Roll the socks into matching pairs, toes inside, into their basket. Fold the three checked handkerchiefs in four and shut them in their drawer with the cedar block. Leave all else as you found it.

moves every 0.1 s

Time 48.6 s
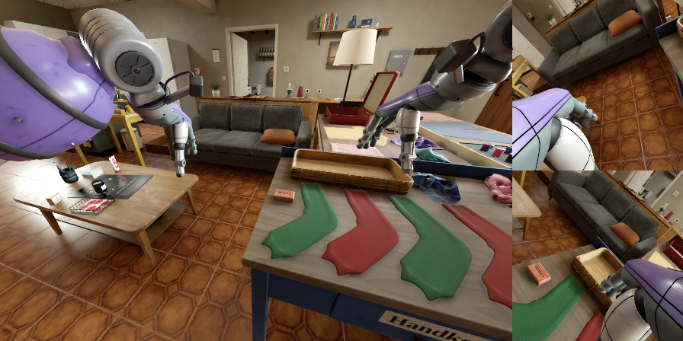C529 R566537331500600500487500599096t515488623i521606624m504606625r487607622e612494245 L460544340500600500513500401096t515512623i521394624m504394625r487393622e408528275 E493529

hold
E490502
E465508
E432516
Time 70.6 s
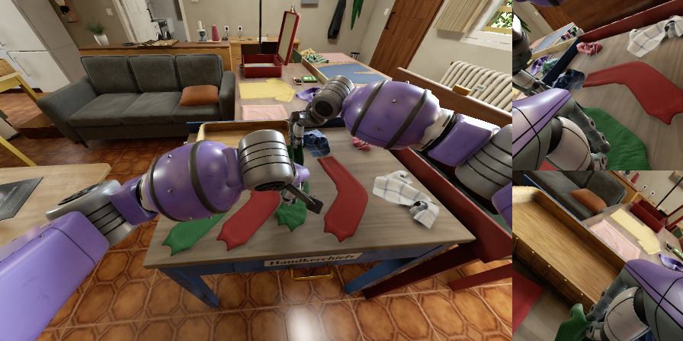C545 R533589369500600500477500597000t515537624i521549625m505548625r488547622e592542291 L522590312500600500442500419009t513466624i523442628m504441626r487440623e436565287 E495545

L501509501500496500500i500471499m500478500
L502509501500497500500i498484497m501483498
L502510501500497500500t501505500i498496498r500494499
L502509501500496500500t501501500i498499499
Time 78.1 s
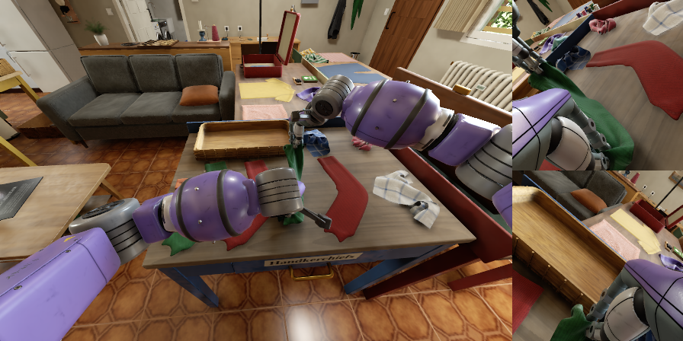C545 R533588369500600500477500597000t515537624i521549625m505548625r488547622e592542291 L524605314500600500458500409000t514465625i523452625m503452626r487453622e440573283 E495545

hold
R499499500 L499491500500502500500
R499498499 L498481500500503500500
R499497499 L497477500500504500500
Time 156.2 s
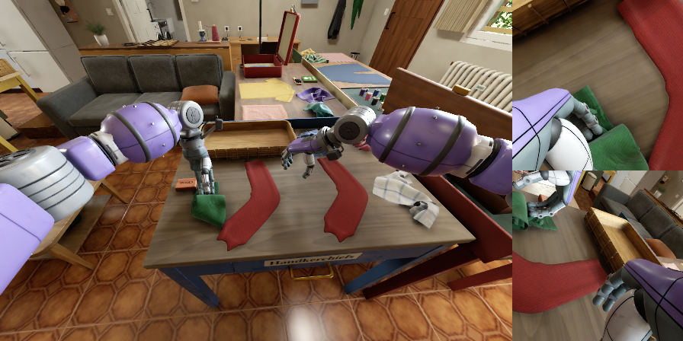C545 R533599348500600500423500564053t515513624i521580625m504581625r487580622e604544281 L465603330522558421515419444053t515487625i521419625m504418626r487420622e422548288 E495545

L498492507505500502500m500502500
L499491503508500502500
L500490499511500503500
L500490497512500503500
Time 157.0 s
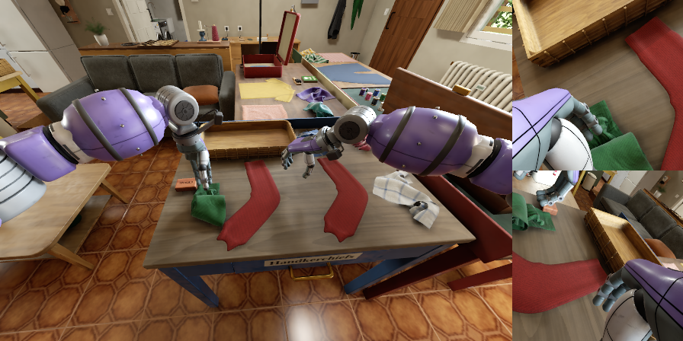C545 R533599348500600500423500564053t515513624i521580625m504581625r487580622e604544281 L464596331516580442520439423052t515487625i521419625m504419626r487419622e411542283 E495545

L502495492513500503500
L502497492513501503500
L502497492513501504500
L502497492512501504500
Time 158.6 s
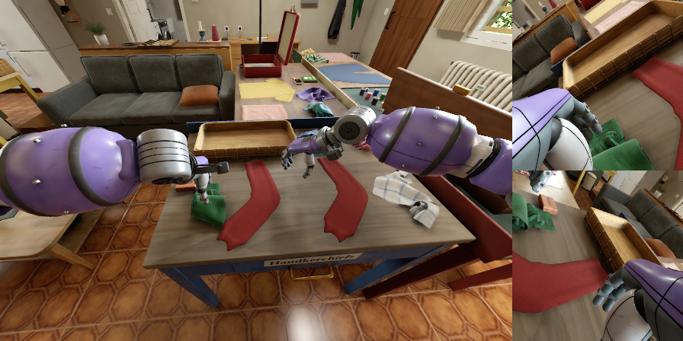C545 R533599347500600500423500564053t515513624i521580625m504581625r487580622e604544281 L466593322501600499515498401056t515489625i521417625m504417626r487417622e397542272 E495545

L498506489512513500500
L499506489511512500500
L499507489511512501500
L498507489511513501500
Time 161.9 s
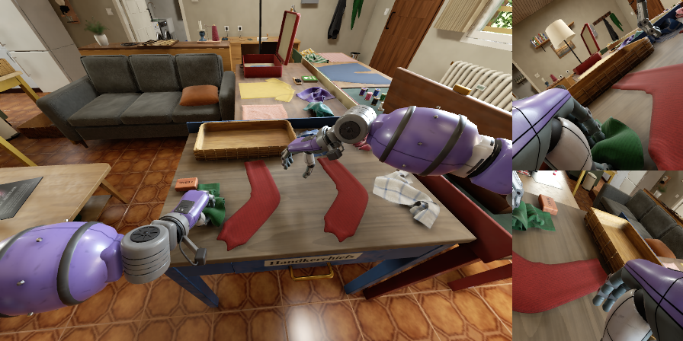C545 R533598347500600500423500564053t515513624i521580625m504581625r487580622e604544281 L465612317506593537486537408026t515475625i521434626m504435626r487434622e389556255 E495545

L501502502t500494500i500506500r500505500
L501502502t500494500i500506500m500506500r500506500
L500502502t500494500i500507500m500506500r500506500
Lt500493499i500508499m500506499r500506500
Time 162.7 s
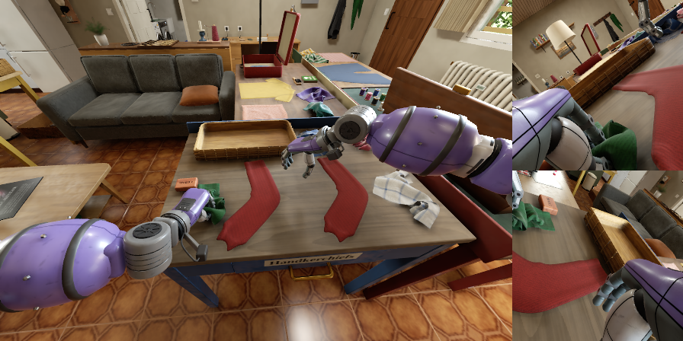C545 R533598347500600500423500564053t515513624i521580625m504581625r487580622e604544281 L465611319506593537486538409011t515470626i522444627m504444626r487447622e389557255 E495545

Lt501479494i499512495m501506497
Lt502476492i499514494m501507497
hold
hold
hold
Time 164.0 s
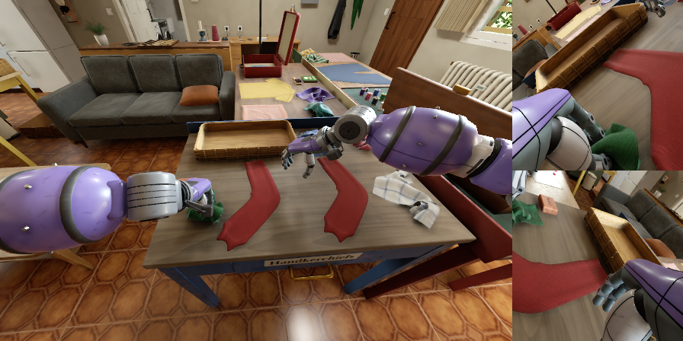C545 R533599347500600500423500564053t515513624i521580625m504581625r487580622e604544281 L466605316500600497492497400006t516466625i523444626m505445625r487450622e393545266 E495545

L500492501483496501500
L500493501483496501500
L501493501484497500500
L500493501484497500500
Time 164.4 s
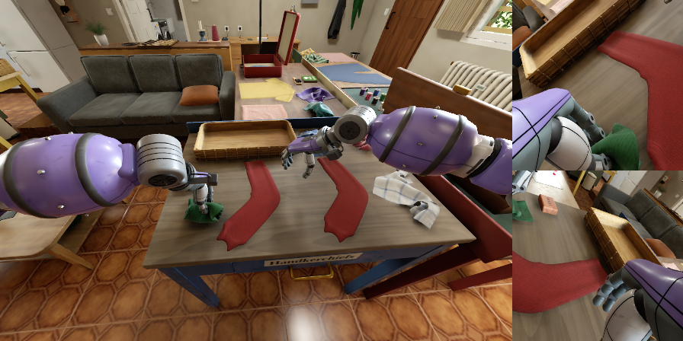C545 R533599347500600500423500564053t515513624i521580625m504581625r487580622e604544281 L466602315500596472498472404006t516466625i523445626m505445625r487451622e397542271 E495545

L500493501484497501500e510491512
L500494501484497501500e512492513
L499497504485496500500e513496512
L499500506485496499500i498512496
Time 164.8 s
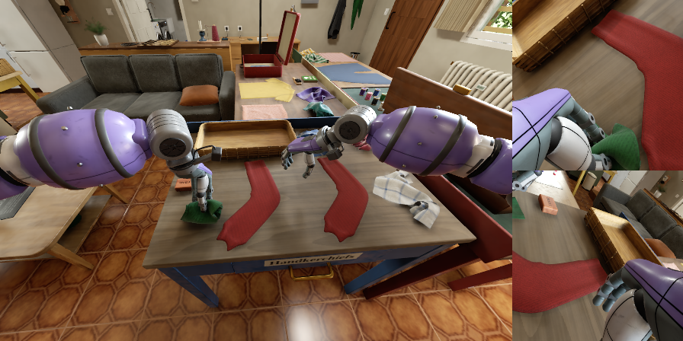C545 R533599347500600500423500564053t515513624i521580625m504581625r487580622e604544281 L466599315502587450503450413006t516466625i523445626m505445625r487451622e401539277 E495545

L499502507486497499500
L498503507486497499500t501479493
L498503508487497499500i498512495
L499503507487496499500m500506498r501502500
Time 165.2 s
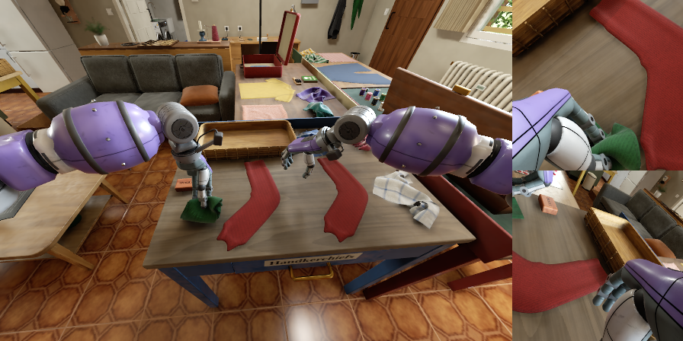C545 R533599348500600500423500564053t515513624i521580625m504581625r487580622e604544281 L465600317506574433505433426006t516466625i522445626m505445625r487451622e407541281 E495545

L499503507486496499500i498512495
L498503508487497500500
L498505508490497500500
L498508508493497499500
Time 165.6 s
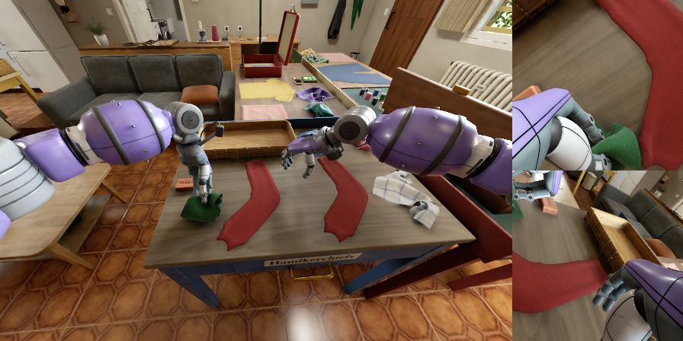C545 R533599348500600500423500564053t515513624i521580625m504581625r487580622e604544281 L465601320510562422508421439006t515467625i521446626m504446625r488452622e414543285 E495545

L498509508494497499500
L498508508494497499500
L498508508494497499500
L498508507495497499500
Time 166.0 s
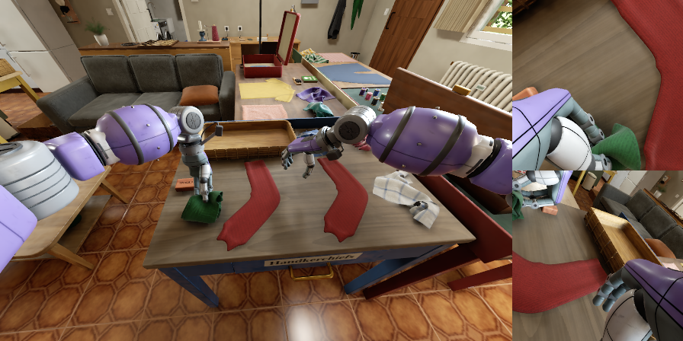C545 R533599348500600500423500564053t515513624i521580625m504581625r487580622e604544281 L464604324516552416509415448006t515467625i521446626m504446625r488452622e420546288 E495545

L499505504497498500500
hold
hold
L500500500
hold
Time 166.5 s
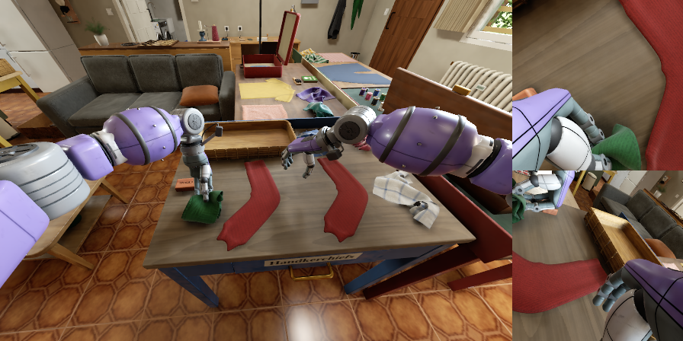C545 R533599348500600500423500564053t515513624i521580625m504581625r487580622e604544281 L464606325517550415510414451006t515467625i521446626m504446625r488452622e422547289 E495545

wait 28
L499502502501500500500
L499503504503500500500
L499504504505500501500
L499504504505500501500
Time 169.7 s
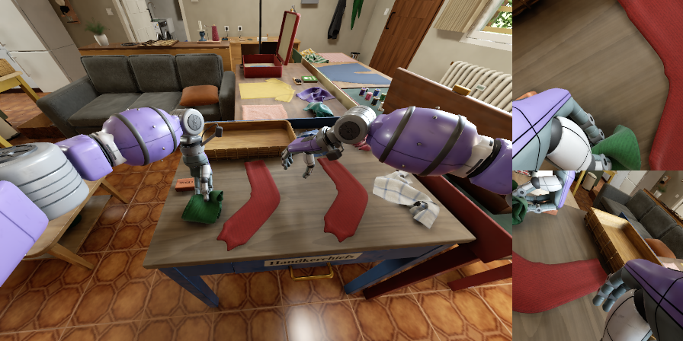C545 R533599348500600500423500564053t515513624i521580625m504581625r487580622e604544281 L463607326517554417510416447006t515467625i521446626m504446625r488452622e422547288 E495545

hold
hold
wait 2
L500499501t501483495i499507498m500501499r499496501
Lt500503500i500488502m499484502r498482503
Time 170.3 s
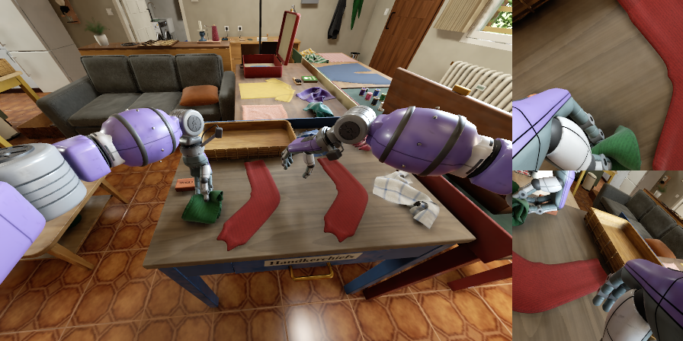C545 R533599348500600500423500564053t515513624i521580625m504581625r487580622e604544281 L463607327516556419511417445006t515467625i521445626m504446625r488451622e421547288 E495545

L500498502t500527500i500472501m500467501r498463502
L500498502t500537499i500462499m500464500r500458499
L500497502t500533499i500469498m500476499
L500498502t500516498m500486498r502485497
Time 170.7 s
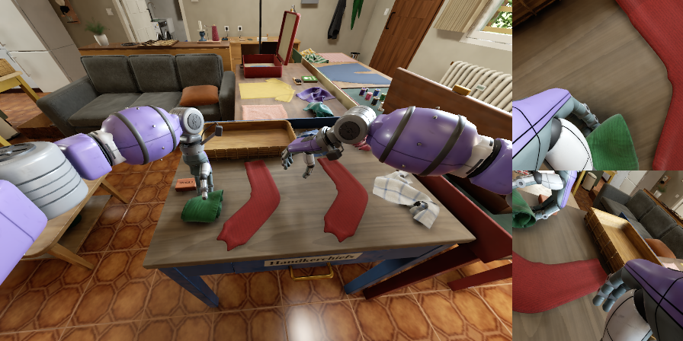C545 R533599348500600500423500564053t515513624i521580625m504581625r487580622e604544281 L463606328517556419511417445071t515498625i521410627m504412627r486409623e422546289 E495545

L499499502t500505499m500490498r501495498
L499499502i500495499m500491498
L499499502i500496499m500492499
L499499502i500497499m500493499
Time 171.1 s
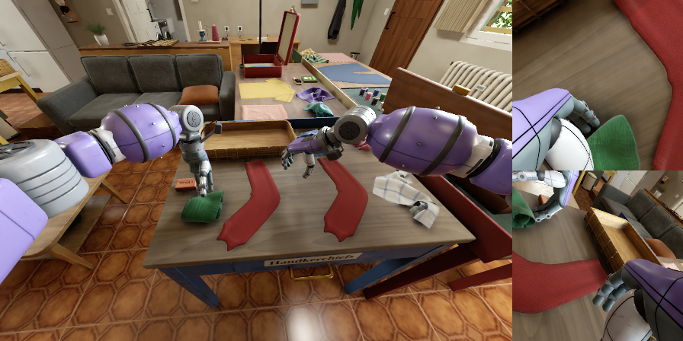C545 R533599348500600500423500564053t515513624i521580625m504581625r487580622e604544281 L463605328517556419511417445082t515503624i521405626m504405625r487404621e422546289 E495545

L499497504502500501500i500498499
L499494506504500501500i500501500m500496500
L499491507504500501500m500501500
L499491507504500501500m500504501
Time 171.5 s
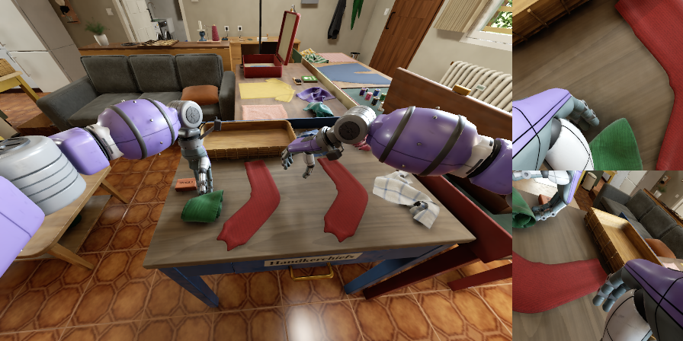C545 R533599348500600500423500564053t515513624i521580625m504581625r487580622e604544281 L462603331516559421512420442086t515503624i521404625m504399625r487404621e422544289 E495545

L499491507505500501500e497490501
L498492506505500501500
L498490503509500502500m500501500
L500490499513500502500
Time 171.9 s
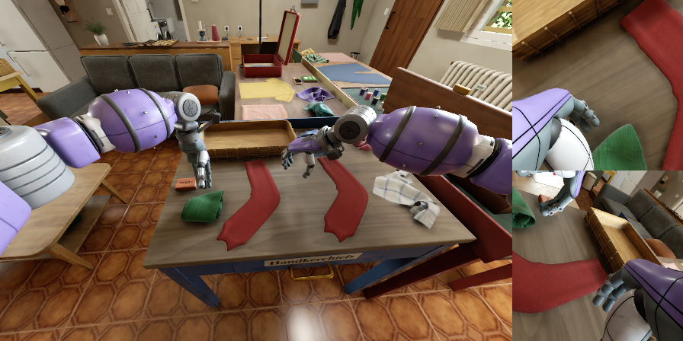C545 R533598347500600500423500564053t515513624i521580625m504581625r487580622e604544281 L462599333514567427513426434084t515503624i521404625m504403625r487404621e419540288 E495545

L501489496515500503500
L501490495515500503500
L500490495515500503500
L500490495515500503500
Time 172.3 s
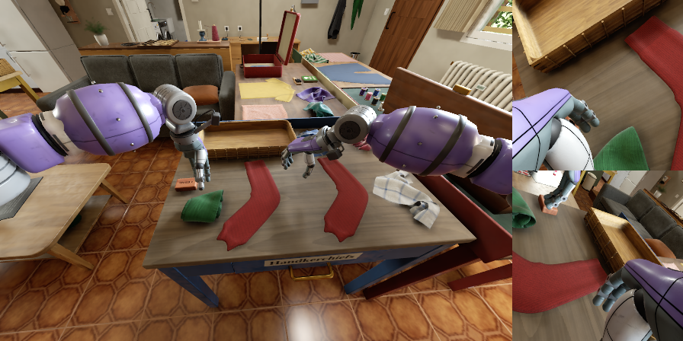C545 R533599347500600500423500564053t515513624i521580625m504581625r487580622e604544281 L462595332511583445516444419084t515503624i521404625m504404625r487404621e409536283 E495545

L501493493515500502500
L501496492515501502500
L501497491515501503500e485495488
L501497490515501503500e487495489
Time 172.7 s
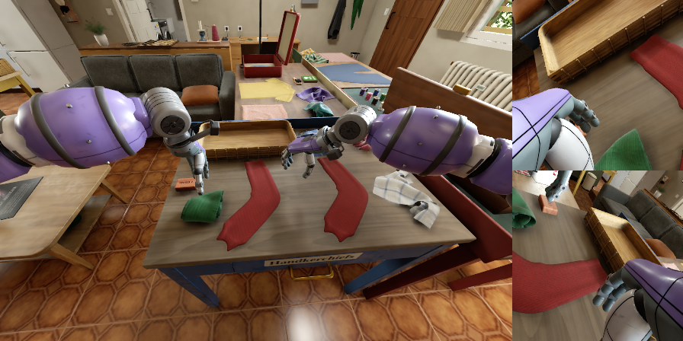C545 R533599347500600500423500564053t515513624i521580625m504581625r487580622e604544281 L462593330507592462517462409084t515503624i521404625m504404625r487404621e403534278 E495545

L502497490516501503500
L502498490516501503500
L501498490515501503500
L501498490515501503500
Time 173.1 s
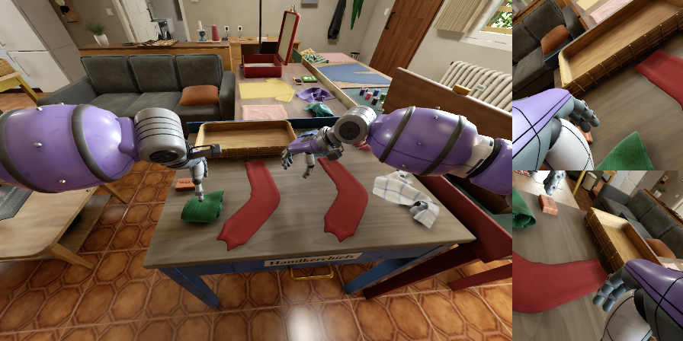C545 R533599347500600500423500564053t515513624i521580625m504581625r487580622e604544281 L463592327502599486517486403084t515503624i521404625m504404625r487404621e398535274 E495545

L501498490515501502500
L501499491514501502500
L501500494509500502500
L501500498
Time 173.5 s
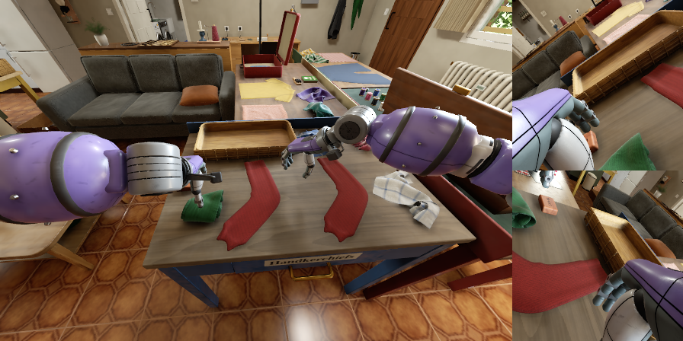C545 R533599348500600500423500564053t515513624i521580625m504581625r487580622e604544281 L463592323499600508516508402084t515503624i521404625m504404625r487404621e396537271 E495545

L500500500500500500500
L500500500
L500501500t500502500i500498500m500498500r500498500
L499508499t500507500i500493500m500493500r500493500e498500499
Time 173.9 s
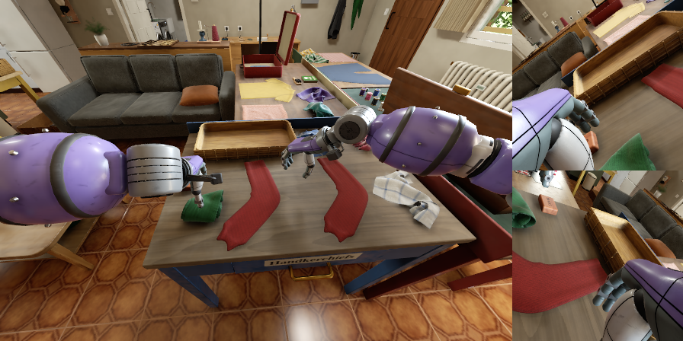C545 R533599348500600500423500564053t515513624i521580625m504581625r487580622e604544281 L463592323499600508516508402084t515503624i521404625m504403625r487403621e396537271 E495545

L498516498498501500500t500508499i500494500m500491500r500491500
L497519498t500506499i500494499
L497520497498501499500
L497520497497501499500
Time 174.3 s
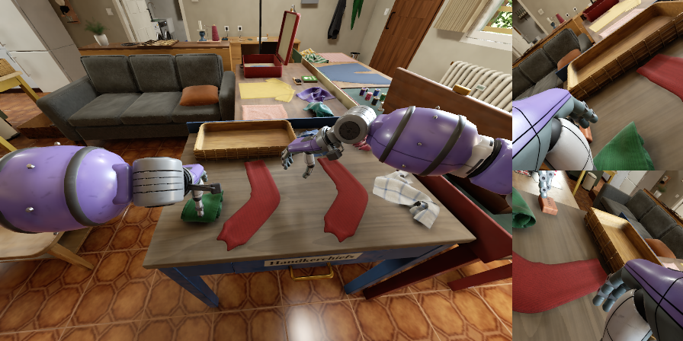C545 R533599347500600500423500564053t515513624i521580625m504581625r487580622e604544281 L462600322499600506515506401096t515511623i521396625m504395625r487395621e395540270 E495545

L497519498
L498516499499500500500
L499513499
L500510500
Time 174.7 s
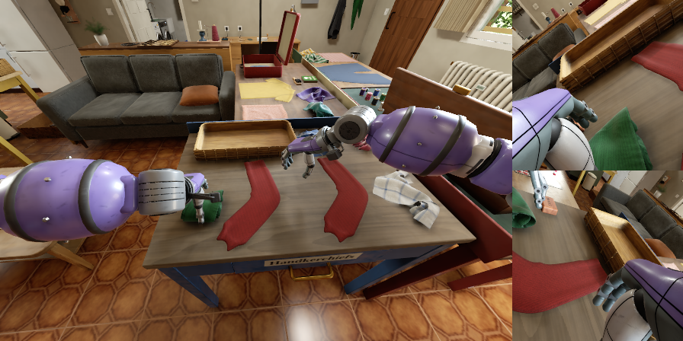C545 R533599348500600500423500564053t515513624i521580625m504581625r487580622e604544281 L461607322499600503514503401096t515511623i521395624m504395625r487395621e395544269 E495545

L500510500e501502501
L500510499
L500510500
L500511500
